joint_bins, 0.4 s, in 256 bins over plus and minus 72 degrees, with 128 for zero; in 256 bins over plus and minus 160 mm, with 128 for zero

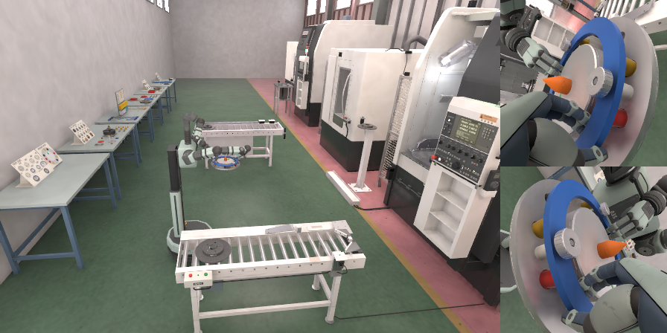R joints 115 17 38 44 -24 -113 -124, 538 -157 1180, 0 24 -97, -94 32 8, 19, tips 13 25 104, 20 55 105, 5 58 104, -8 36 47. L joints 159 -12 86 120 67 -16 24, 317 -87 1187, 12 19 -97, -95 31 -6, 19, tips 13 -22 104, 21 -53 105, 6 -54 105, -8 -36 47. Torso joints 825. Base. Camera 388 -2771 2307, 10 91 -41, 99 -10 1

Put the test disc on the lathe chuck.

128 128 128 128 128 128 128 10 128 128 128 129 129 129 128 128 128 128 128 128 128 128 128 128 128 128 128 14 128 131 129 128 127 128 128 126 129 128 128 128 128 138 149 134
